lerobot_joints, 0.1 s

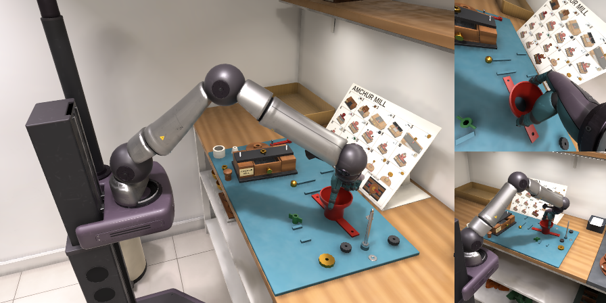R joints 21 51 -11 69 53 65 -94, 626 -153 88, -9 10 -99, 72 69 0, 89, tips 15 -4 125, 24 101 126, 6 99 126, -10 41 58, -21 41 53. Torso joints 688. Base. Camera 113 -861 748, 22 83 -51, 96 -28 -5
{"j1.pos": 20.8, "j2.pos": 51.2, "j3.pos": -11.3, "j4.pos": 69.0, "j5.pos": 52.5, "j6.pos": 65.4, "j7.pos": -93.8, "grip.pos": 93, "thumb_x.pos": 15.5, "thumb_y.pos": -4.4, "thumb_z.pos": 124.7, "index_x.pos": 24.2, "index_y.pos": 100.5, "index_z.pos": 126.0, "middle_x.pos": 6.3, "middle_y.pos": 99.0, "middle_z.pos": 125.7, "ring_x.pos": -9.5, "ring_y.pos": 40.6, "ring_z.pos": 58.0, "little_x.pos": -21.4, "little_y.pos": 40.8, "little_z.pos": 52.6, "t1.pos": 688.1, "forward.pos": 0.0, "left.pos": 0.0, "turn_left.pos": 0.0}

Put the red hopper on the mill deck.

{"j1.pos": 20.6, "j2.pos": 50.6, "j3.pos": -11.4, "j4.pos": 69.2, "j5.pos": 52.4, "j6.pos": 65.4, "j7.pos": -93.2, "grip.pos": 77, "thumb_x.pos": 16.1, "thumb_y.pos": 26.9, "thumb_z.pos": 125.4, "index_x.pos": 22.9, "index_y.pos": 86.9, "index_z.pos": 128.9, "middle_x.pos": 6.3, "middle_y.pos": 83.2, "middle_z.pos": 125.6, "ring_x.pos": -9.6, "ring_y.pos": 41.1, "ring_z.pos": 57.5, "little_x.pos": -21.2, "little_y.pos": 41.2, "little_z.pos": 52.0, "t1.pos": 688.0, "forward.pos": 0.0, "left.pos": 0.1, "turn_left.pos": 0.0}
